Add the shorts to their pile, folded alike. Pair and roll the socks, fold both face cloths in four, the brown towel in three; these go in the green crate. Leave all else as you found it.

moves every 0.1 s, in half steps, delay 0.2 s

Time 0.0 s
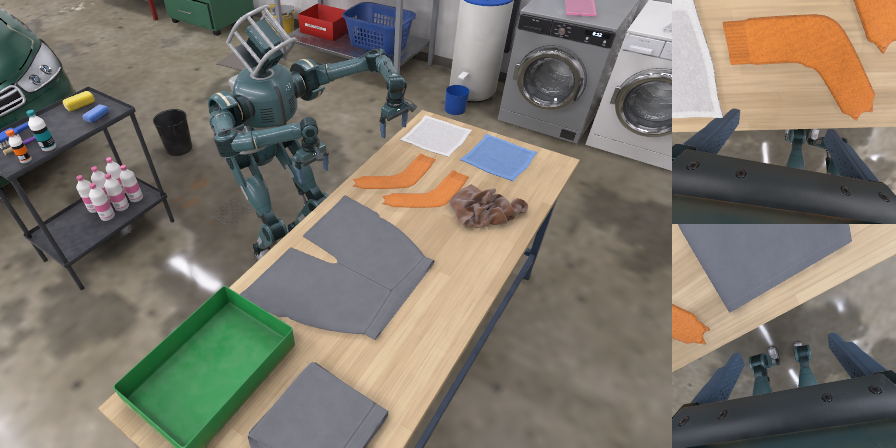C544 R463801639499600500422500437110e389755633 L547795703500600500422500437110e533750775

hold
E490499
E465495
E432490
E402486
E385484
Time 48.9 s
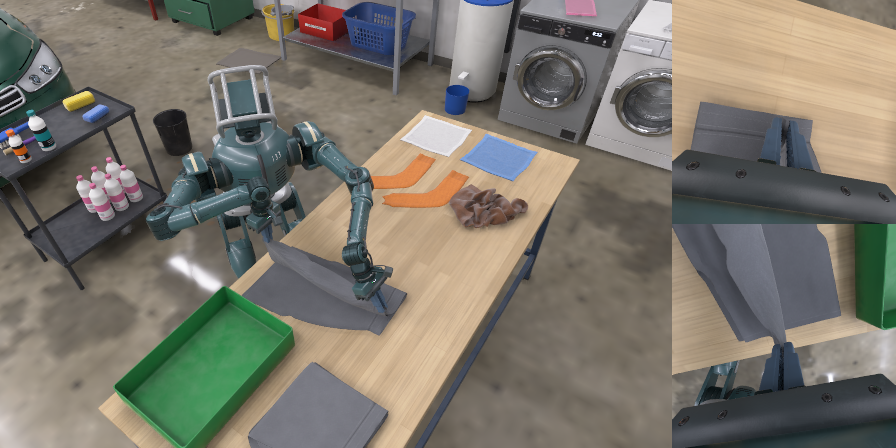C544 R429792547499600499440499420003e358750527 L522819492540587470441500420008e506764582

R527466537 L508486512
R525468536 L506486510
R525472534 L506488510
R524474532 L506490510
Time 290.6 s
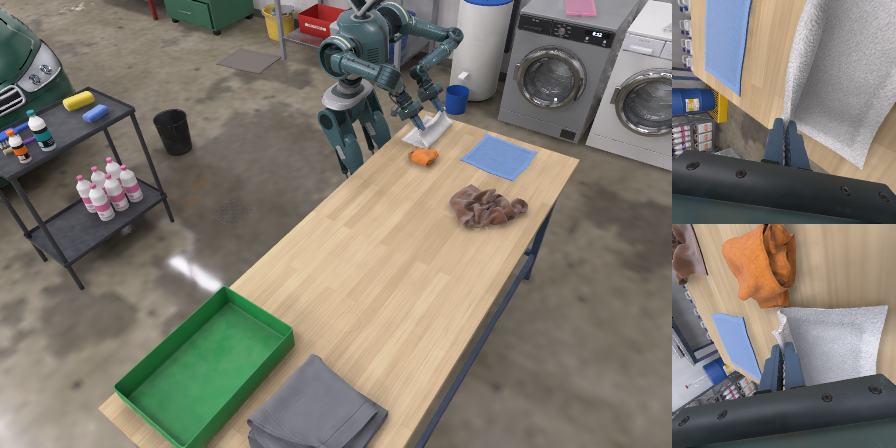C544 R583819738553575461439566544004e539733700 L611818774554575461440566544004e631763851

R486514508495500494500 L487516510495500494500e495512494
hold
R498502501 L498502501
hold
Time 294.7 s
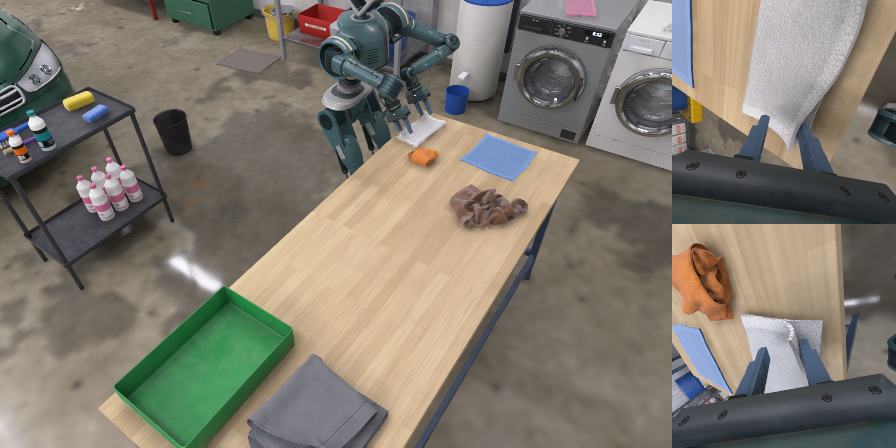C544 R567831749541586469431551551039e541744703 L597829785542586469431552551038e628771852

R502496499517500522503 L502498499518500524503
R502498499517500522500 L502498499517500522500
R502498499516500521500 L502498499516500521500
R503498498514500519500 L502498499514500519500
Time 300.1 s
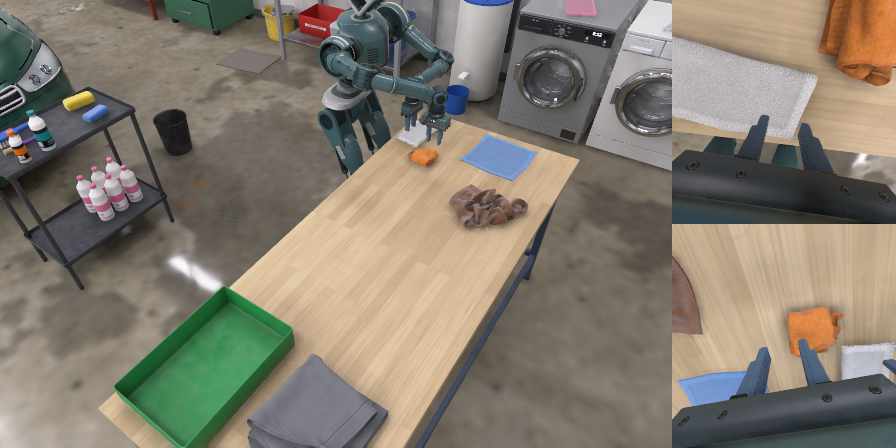C544 R587804691500600500419500559037e516725688 L571820745500600500435500424039e613771807

L491522484504500495500
L490526483505500494500
L492528486507502492500
L496528488508502494500
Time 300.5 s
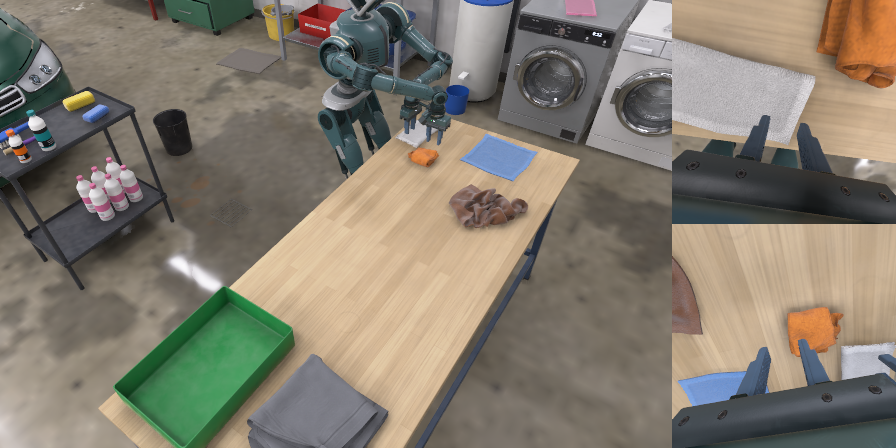C544 R587804691500600500420500559037e516725688 L570824743502600502435503424036e610772805

L497526492505500496500
L498524497503500498500
L500522500
L500518500
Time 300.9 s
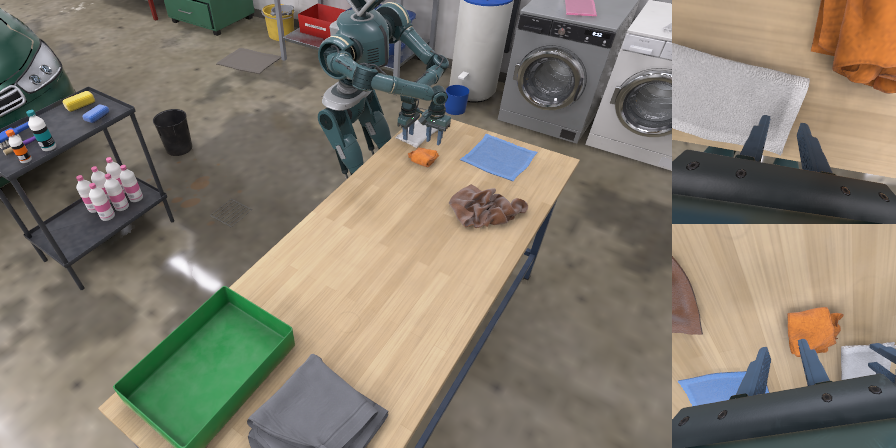C544 R587804691500600500420500559037e516724688 L569830740506600507435509425036e605773800

L500514500
L500510500
hold
hold
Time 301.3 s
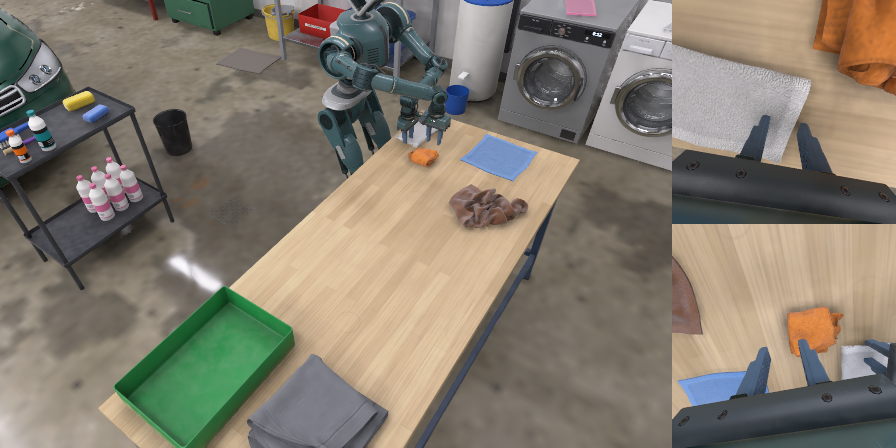C544 R587804691500600500420500559037e516725688 L569834740507599508435510425036e604774800

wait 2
L500502500
L500506500
L500506500
L500506500
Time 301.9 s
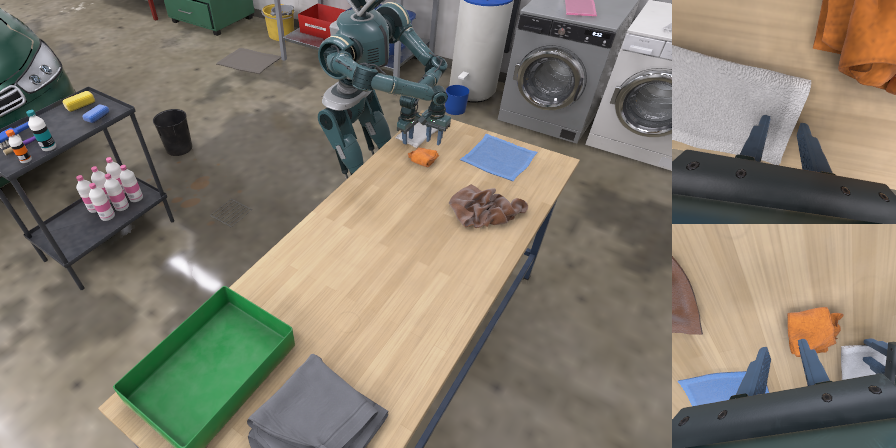C544 R587804691500600500420500559037e516725688 L569834740507599508434510425037e604775800

hold
L500504500
L500504500
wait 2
L501504502500500500494
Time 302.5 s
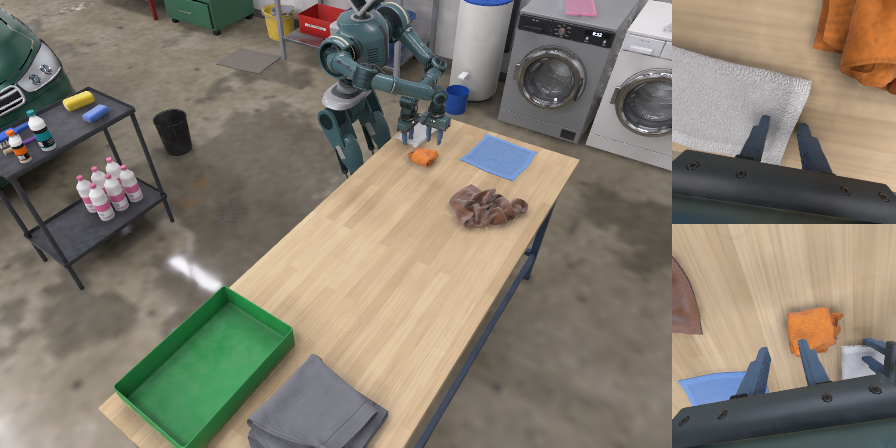C544 R587804691500600500420500559037e516725688 L569835740507599508435510425037e604775800

L502504503
L504504505498500501489
L502504503498500501500
L502504503500500500494
L504504505
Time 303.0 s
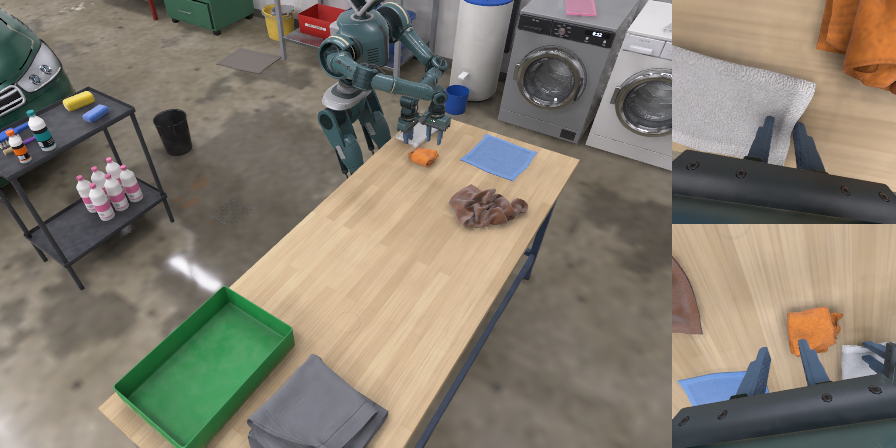C544 R587804691500600500420500559037e516725688 L569835741507599508434510425026e604775801

L504504505498500501494
L504506505
L504506505500500500494
L505504506
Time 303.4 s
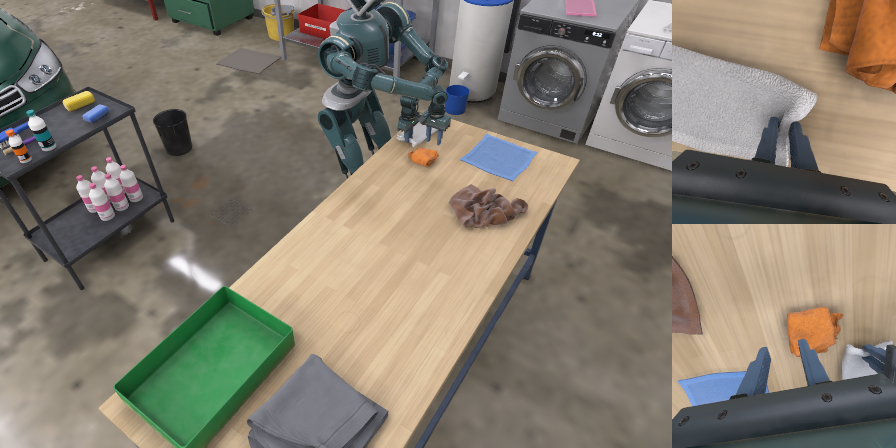C544 R587804691500600500420500559037e516725688 L570835742507600507434510425016e605775801

L504504505500500500494
hold
L503506500
hold
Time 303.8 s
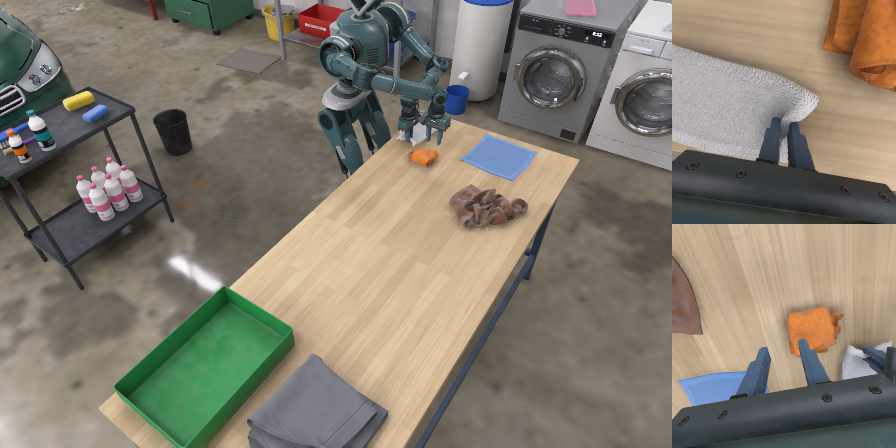C544 R587804691500600500420500559037e516725688 L570835742507599507434510425011e605775802

L501506502501500502494
hold
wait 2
L501498502498500501500
L503494500497498502500
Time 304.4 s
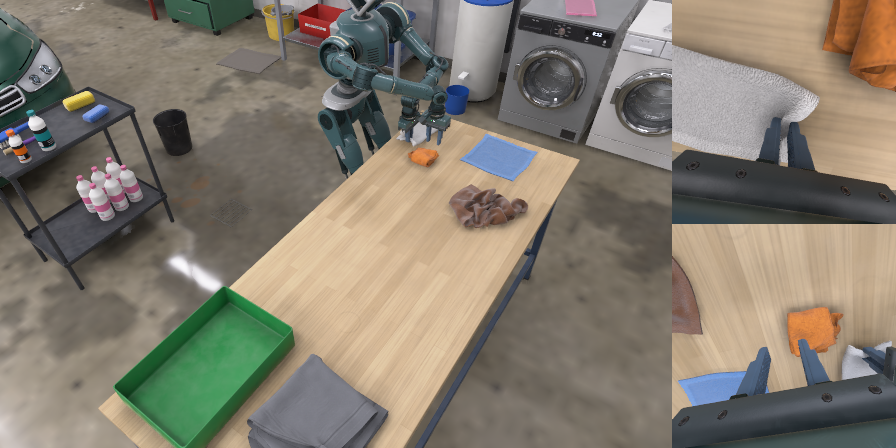C544 R587804691500600500420500559037e516725688 L570835742507600507434510426011e605775802

L504492502495498504500
L502488503494500505500
L502482503492500506500
L505480504493500508500
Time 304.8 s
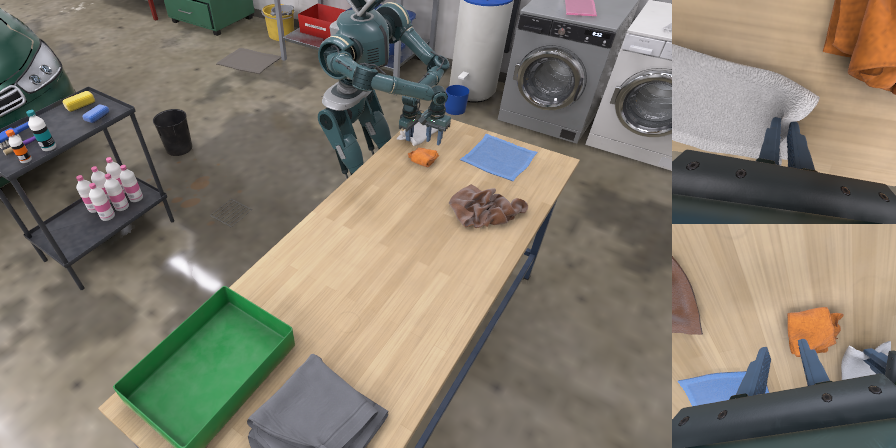C544 R587804691500600500420500559037e516725688 L571833742505600505434507425010e607775804

L506478505492500509500
L508474507487500510500
L510470510484500512500
L514470515484500515500
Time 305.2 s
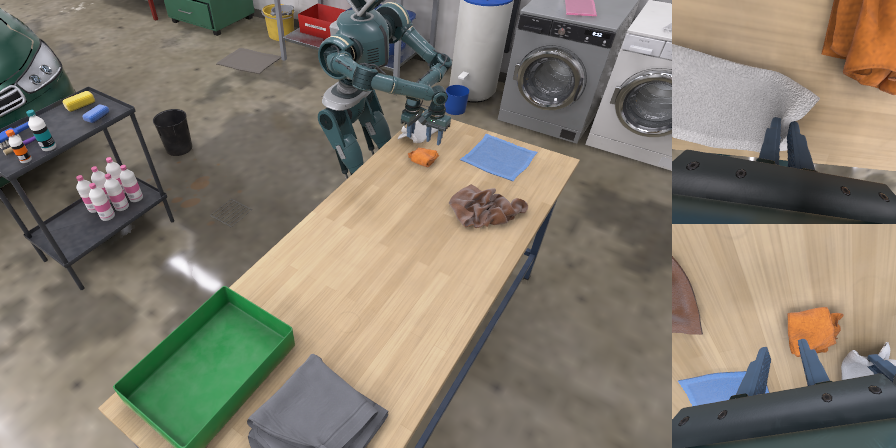C544 R587804691500600500420500559037e516725688 L572829743499600498434498425010e611775808

L516468518482500516500
L517468520482500516500
L518472521482500516500
L521476524482500516500
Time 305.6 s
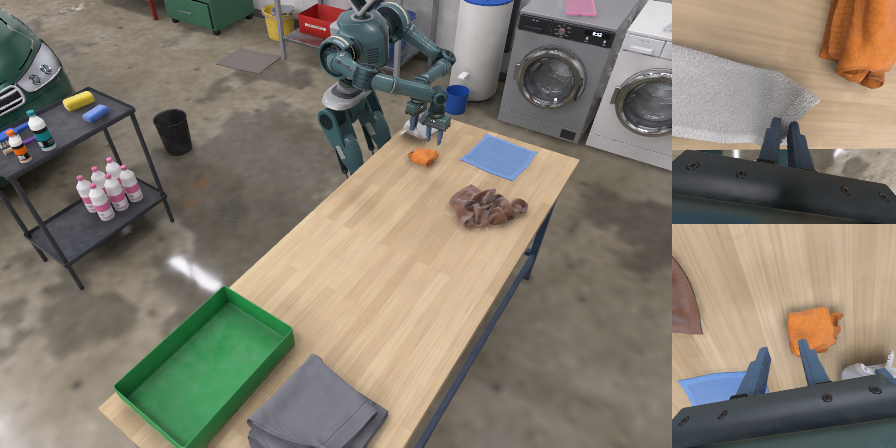C544 R587804691500600500420500559037e516725688 L575822747488598485435481426010e617776819

L523478528480500517500
L527478530480500517500
L528482531480500517500
L528486531482500516500e511496582
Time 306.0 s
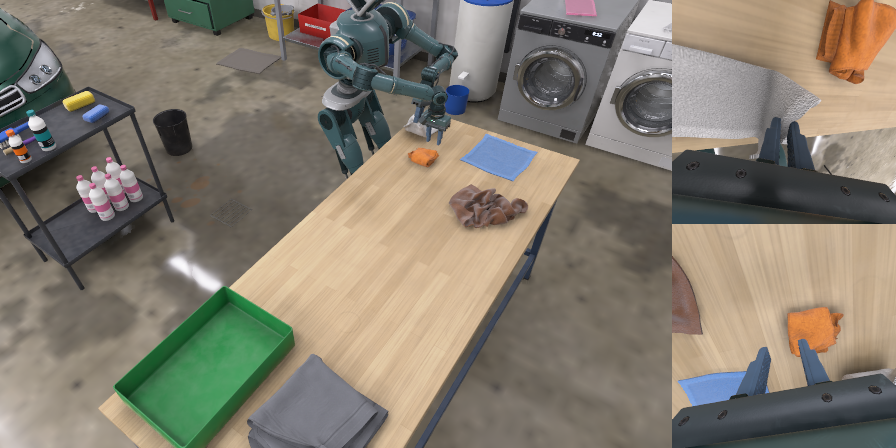C544 R587804691500600500420500559037e516725688 L579817752476593471439462430010e622777834

L527492532482500516500
L526496531484500515500
L526502528487500512500
L525506526488500511500
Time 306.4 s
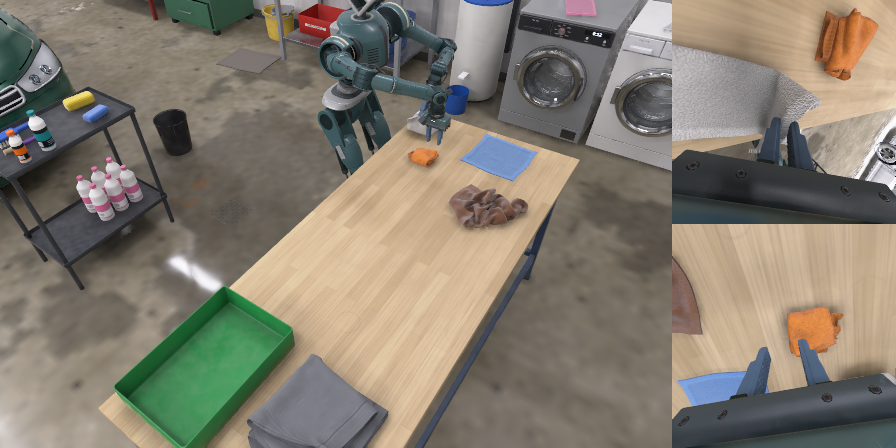C544 R587804691500600500420500559037e516725688 L585814759465584459445446437010e625777852

L525510526488500511500
L522512526489500508500
L520514523490500507500
L518516521490500507500
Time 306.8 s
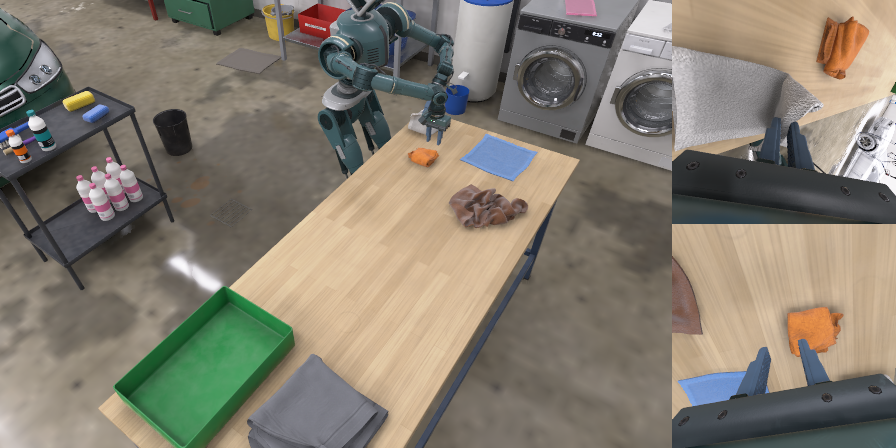C544 R587804691500600500420500559037e516725688 L591815765458576451450436442010e623776865

L517516520493500508500
L515514516495500506500
L509508508
L502504503498500501500
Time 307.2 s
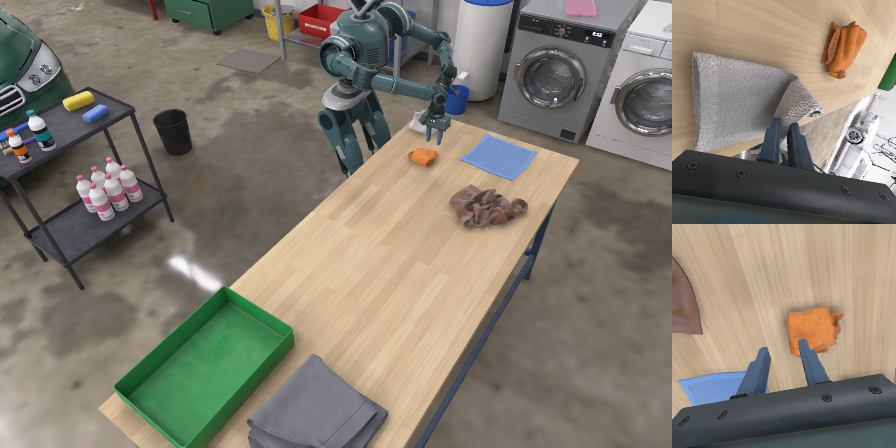C544 R587804691500600500420500559037e516725688 L594818770454571447454429446010e621776873

hold
hold
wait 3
L504502505498502501500
L507506510
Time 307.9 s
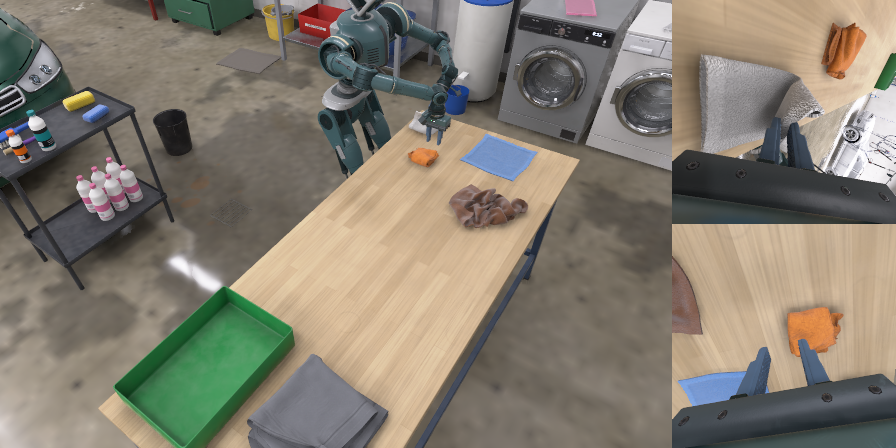C544 R587804691500600500420500559037e516725688 L595819770453570446454428447010e620776875

L511510514497500502500
L515512516497502502500
L515512516495502504500
L513514518496502505500
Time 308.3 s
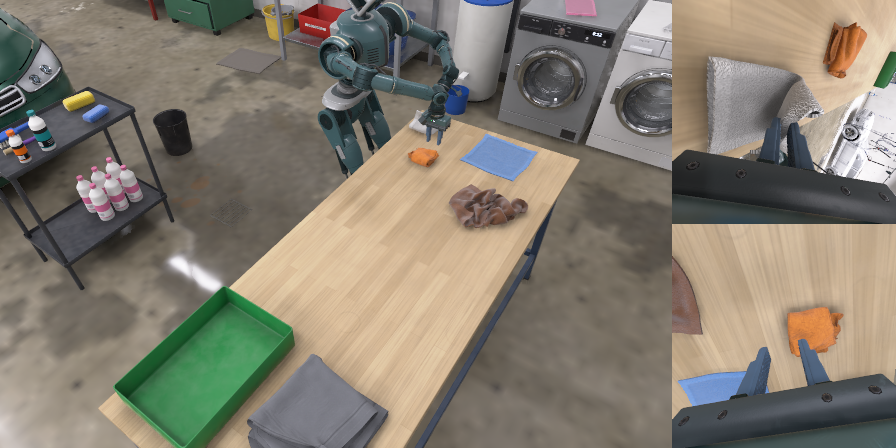C544 R587804691500600500420500559037e516725688 L596821772452568445455427449010e619776877

L513516518496502505500
L515516516497502502500
L514518515
L512518516
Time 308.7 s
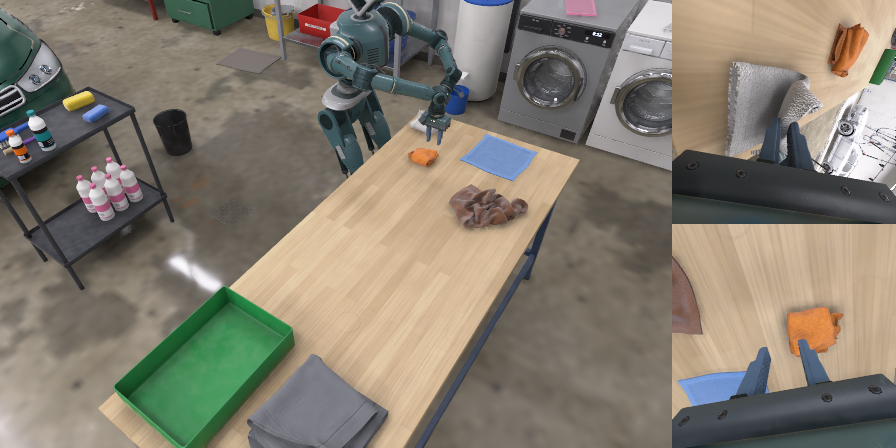C544 R587804691500600500420500559037e516725688 L600823776449565444456424452010e618776880

L510518513
L508516511
L508514507
L506510505
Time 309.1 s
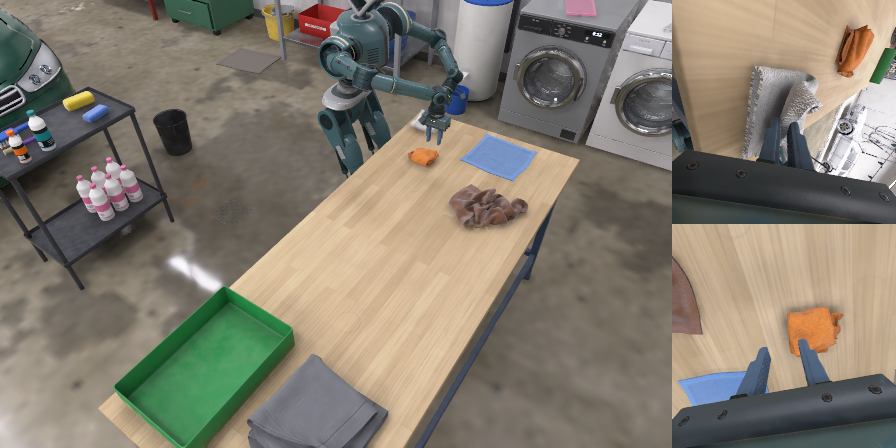C544 R587804691500600500420500559037e516725688 L602828779448564444456424453010e616777883

L502506503
hold
hold
hold
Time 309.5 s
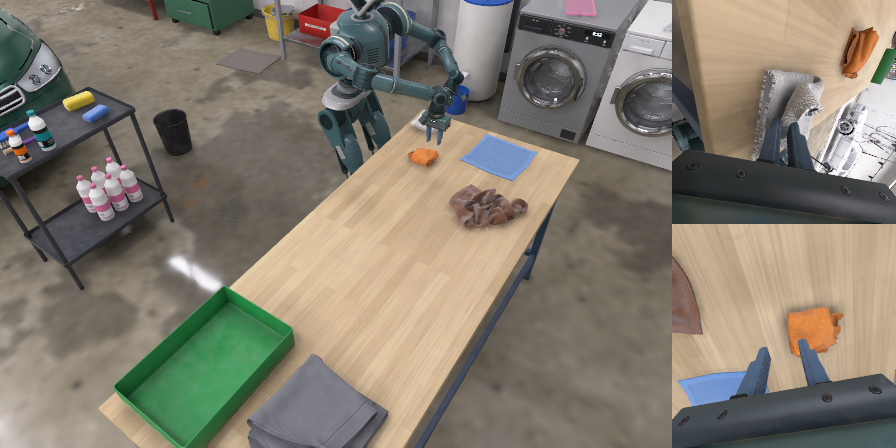C544 R587804691500600500420500559037e516725688 L603829780448565444456424453010e616777883

L499498498500500500508
L499496498500500500510
L499496498498500501509
L499496498498500501506
L500496500
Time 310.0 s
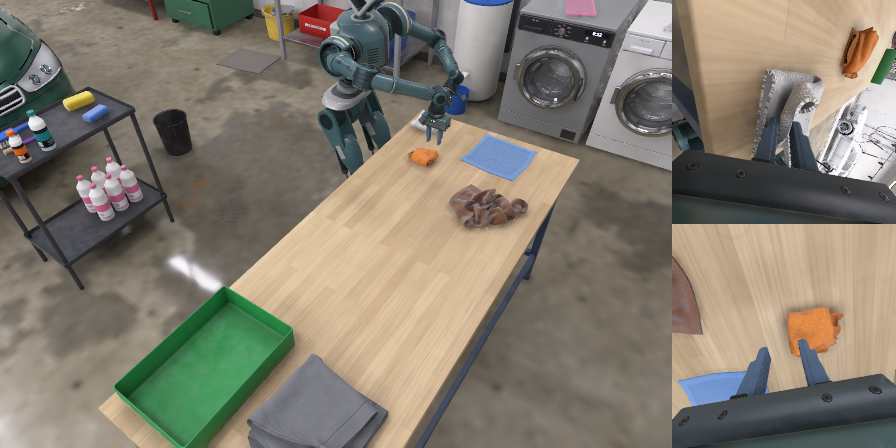C544 R587804691500600500420500559037e516725688 L603829780448565444456424453020e616777883

L501494502500500500504
L506496508
L512496513
L517496520
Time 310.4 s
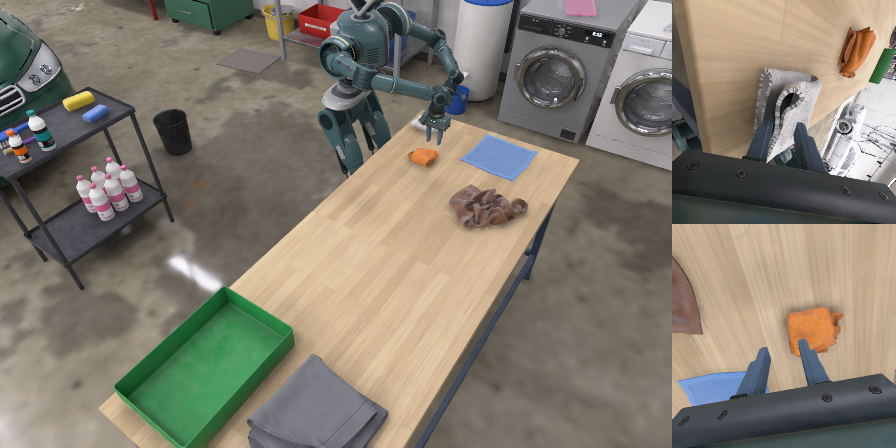C544 R587804691500600500420500559037e516725688 L603828780448564443457423453028e616777883

L518496521502500499504
L516496518503500498500
L515494514506502495500
L513490508512506489500
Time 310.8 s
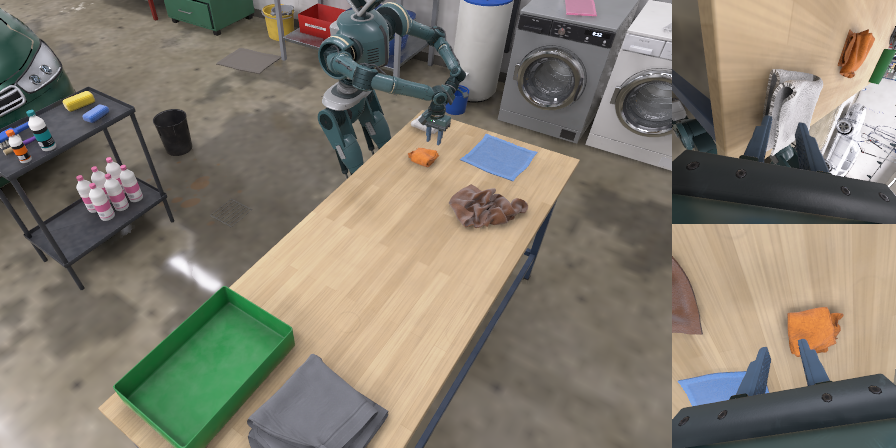C544 R587804691500600500420500559037e516725688 L606827784448564443457423453032e616775886

L510488503515508484500
L509486498517508480500e522480479
L510484497517508480500
L515482496518508481500
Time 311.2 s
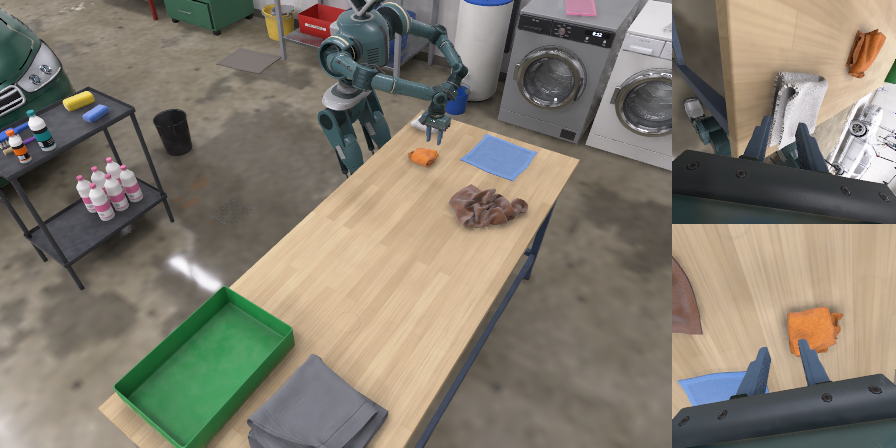C544 R587804691500600500420500559037e516725688 L609825786452572450449431449032e618772885

L515480494518508481500
L513478490517508482500
L513478490515508484500
L512476489514506485500
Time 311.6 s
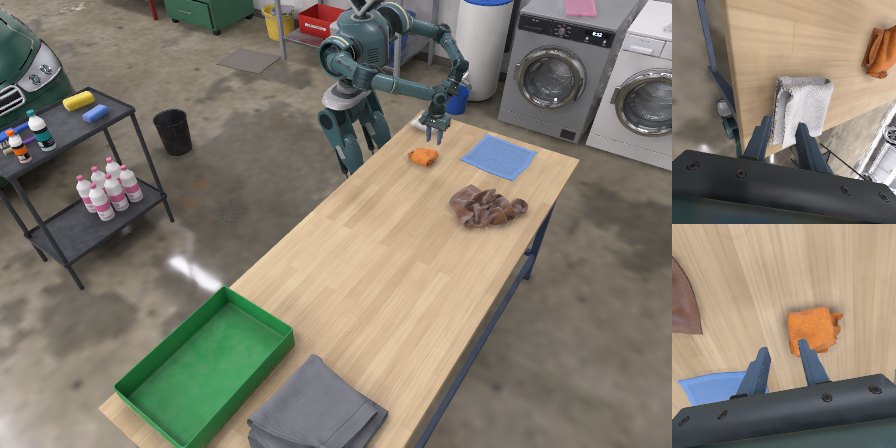C544 R587804691500600500420500559037e516725688 L612821785461584463437446444032e622769879

L512478489514506485500
L505486494508504491500
hold
L500500500
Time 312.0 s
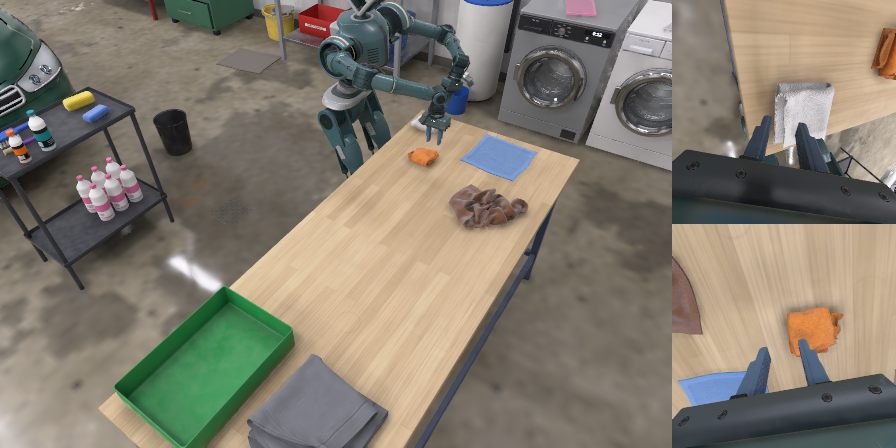C544 R587804691500600500420500559037e516724688 L615816783470592475428461442032e626767871

hold
hold
hold
R505496504 L506494495502506496500
R512490506 L513486490502512493500
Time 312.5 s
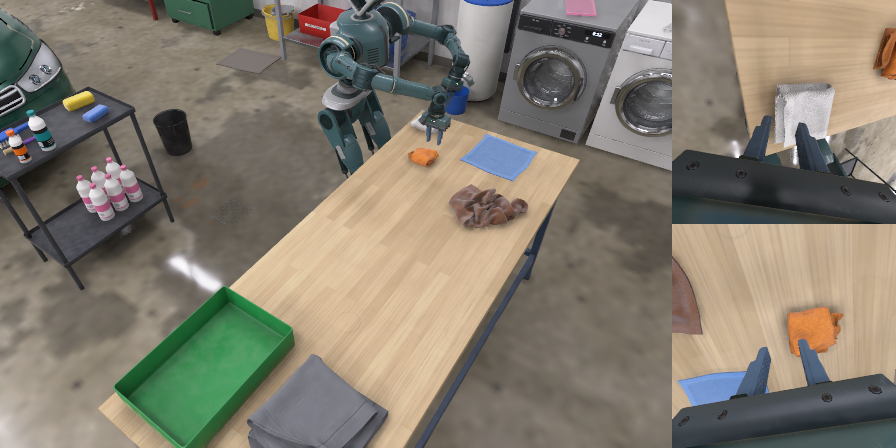C544 R587804691500600500420500559037e516724688 L615816782471593476428462442032e626767870

R516488508 L518482487501514492500
R516486508 L518480487500516490500
R519486508500502497500 L519478486500518487500
R520484510500502497497 L521476482502520486500
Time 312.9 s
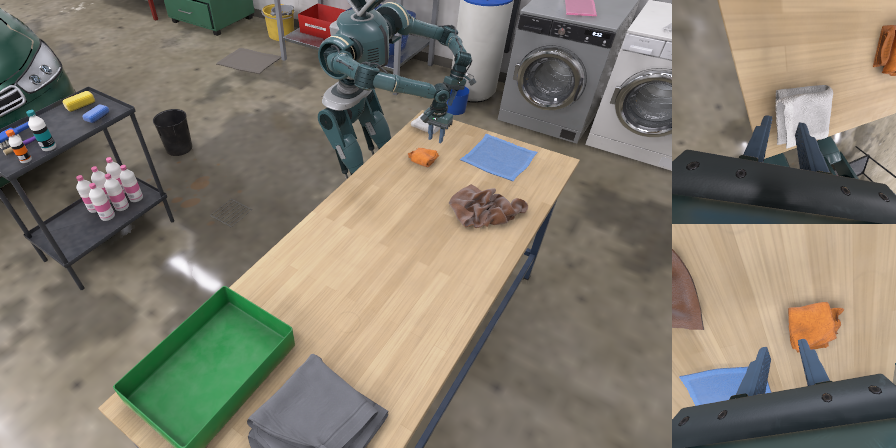C544 R590802692500600500420500559037e517724688 L618813780473594480421467448032e628766867

R521484512 L523474480502522486500
R521484512 L523474480502524486500
R523484510 L526474481502524486500
R524482512499502498500 L526474478502524483500
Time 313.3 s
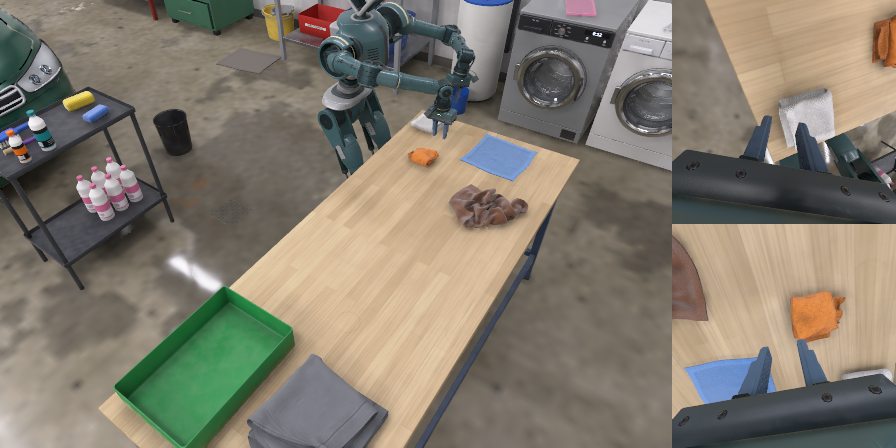C544 R594799694501600500420501560034e520723690 L622807776480597484411475461032e630763861

R525482514 L528474477502526483500
R525484514 L528474477502528483500
R527484512 L529474476501528482500
R525486514499502498500 L528476474501528482500
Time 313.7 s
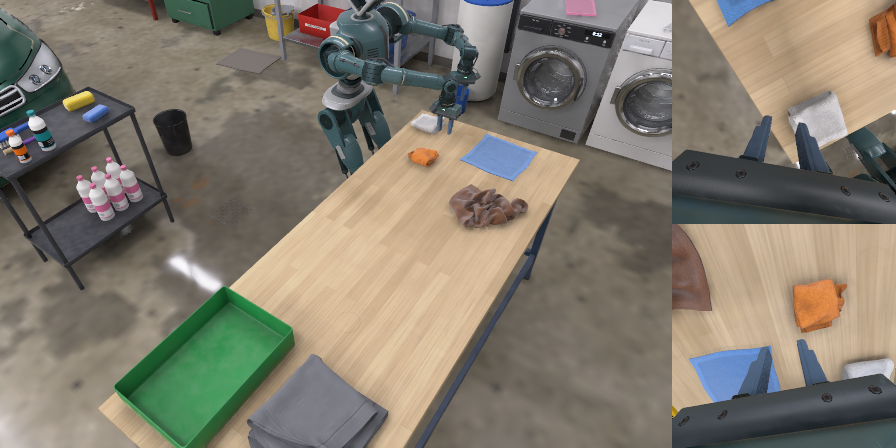C544 R599795697502600499421502561034e525722692 L628802772489599489403487479032e632760853

R525486514 L528478474503530480500
R527486512 L527478472503530480500
R528488514 L528480471503530480500
R527492512499502498500 L530482473501530482500
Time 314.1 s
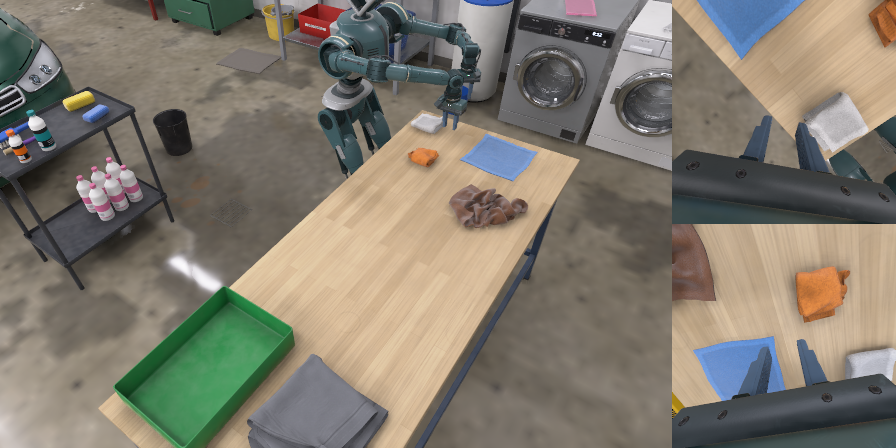C544 R605792700502600499421503562034e529721695 L634796766501600492400501501032e632756846

R525494514 L527484472500528487500
R522494513 L525486474502524493500
R524494512499500498500 L527488472503522498500
R524494512 L525488474503520500500
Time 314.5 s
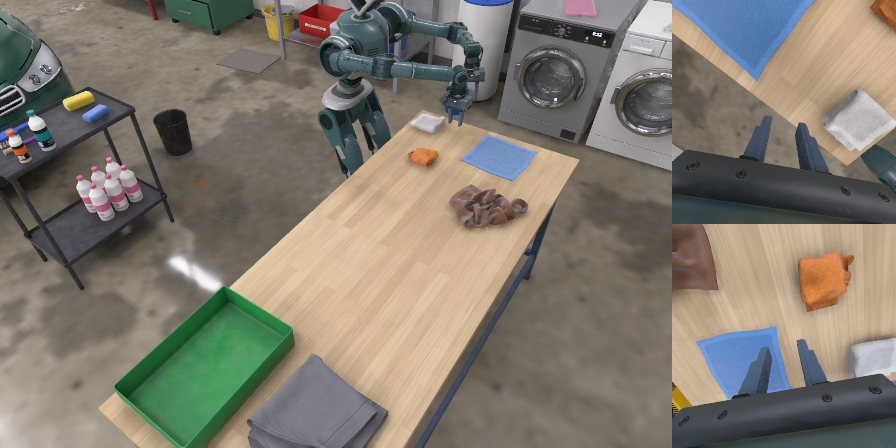C544 R611790703503600498422503562034e534721699 L640793760510599492403512523032e633752839

R524496512 L524488475504520502500
R521496512499502498500 L522488476504520502500
R520496510 L521490474503518500500
R519496508 L522492476502518499500
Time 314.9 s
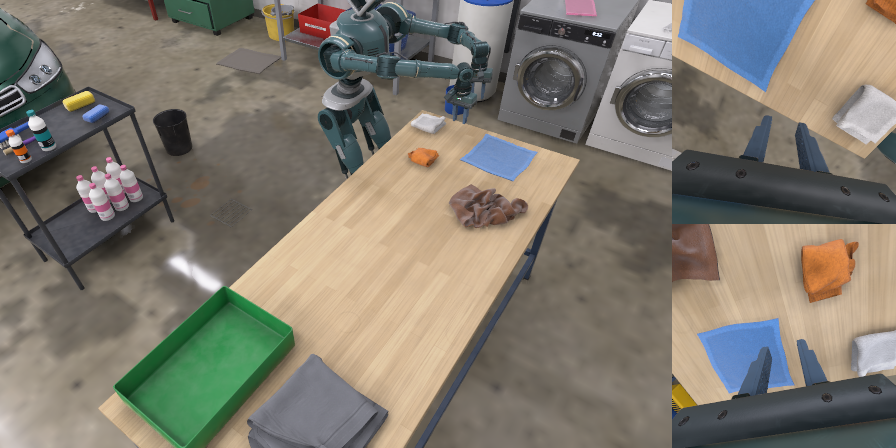C544 R616789705503600498422504562034e539722702 L646790754508599494408510538032e632749832

R519496508499500498500 L520494477502518499500
R517498510 L519494478503516500500
R516498508 L517494480501514502500
R515498506 L517496482501514502500
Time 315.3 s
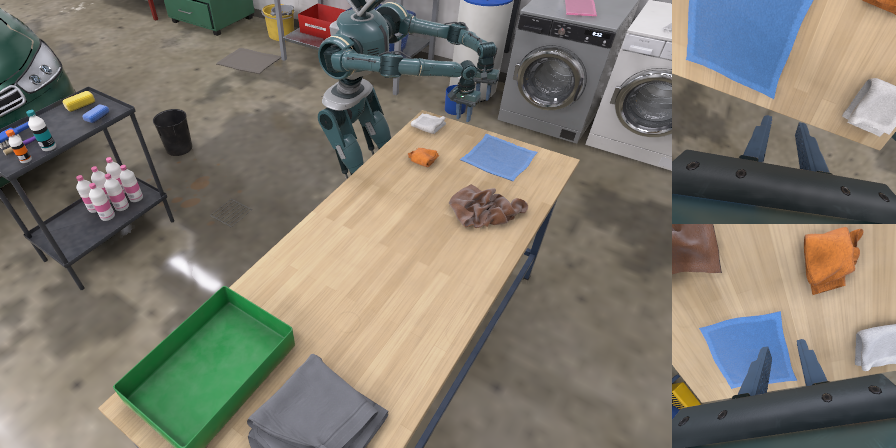C544 R620788707505600497423506563034e542722706 L650788749507600495414509550032e630746825

R513498508500500497500 L515498484503514500500
R513500508 L512498483502512499500
R511500504 L511498484502510499500
R508500504 L510498487500510500500
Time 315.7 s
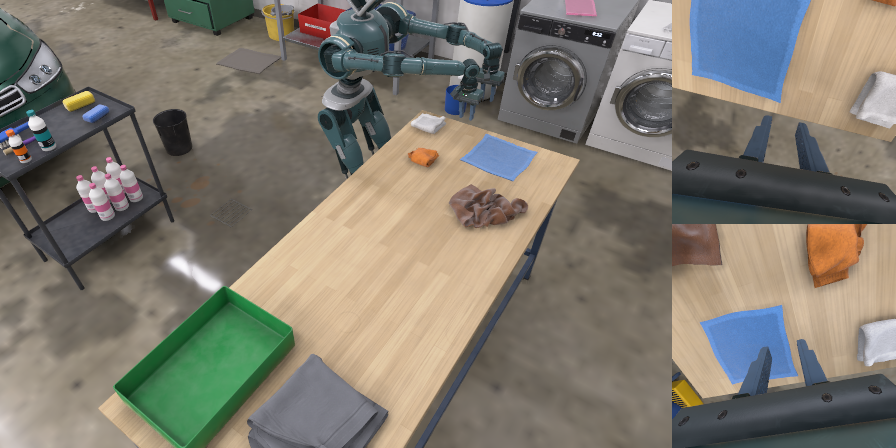C544 R623787709506600497423506563034e545723708 L654787746505600496420507559032e628744819

R505500504 L507500492500506500500
hold
hold
hold
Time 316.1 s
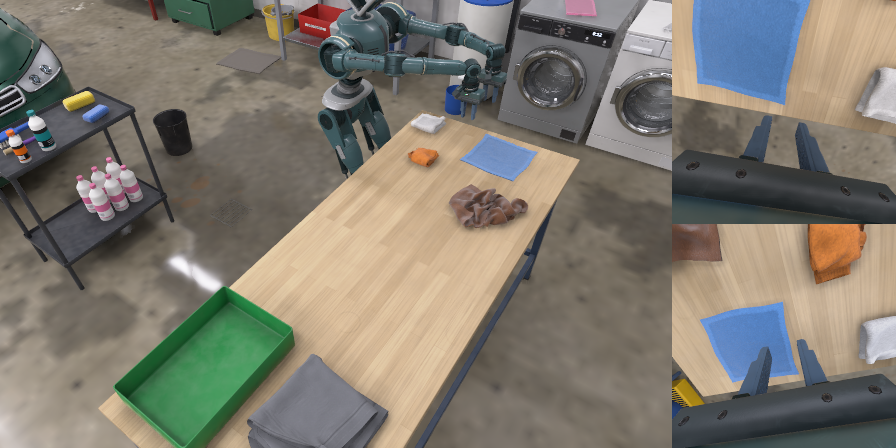C544 R625788710506600497423506563034e546724710 L655787743505600496423507563032e626743815

R499504498 L500504500
R499512498e500506503 L500512500e501506502
R500526500e500520503 L501526502e501520502
R501536502e501536502 L501536502e500536500
R500546500e500544500 L500548500e500544500
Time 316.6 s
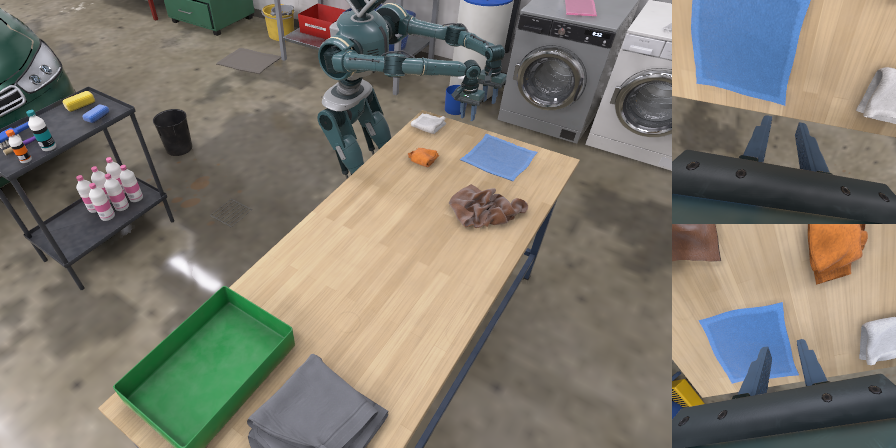C544 R624790710506600497423507563034e546724710 L655789743506600496423507563032e626743815

R500558500e502552499 L500556500e500550500
R500552500e502548499 L500550500e500548500
R500544500e500542500 L500544500e500542500
R499538498e500540500 L498540501e500540500
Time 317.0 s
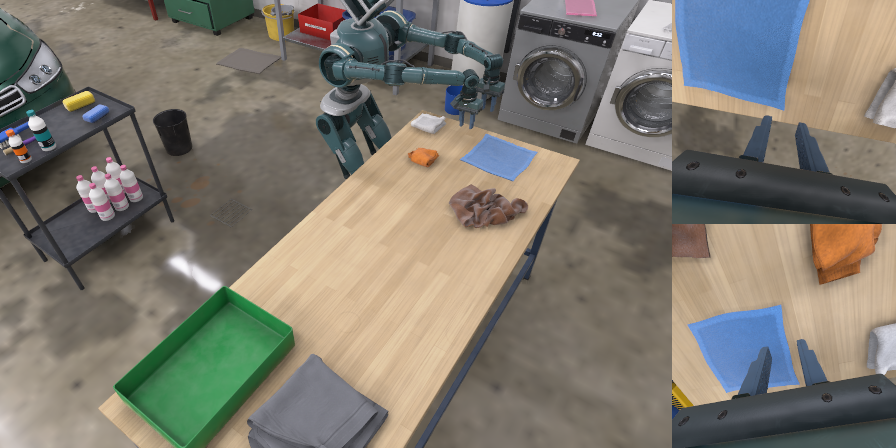C544 R625802710506600497423506563034e547736710 L656801743505600496423507563032e626755815

R500540500e500542500 L500540500e499542498
R500540500e500540500 L500540500e499542498
R500540500e500540500 L500540500e499540498
R500538500e500540500 L500538500e500538500
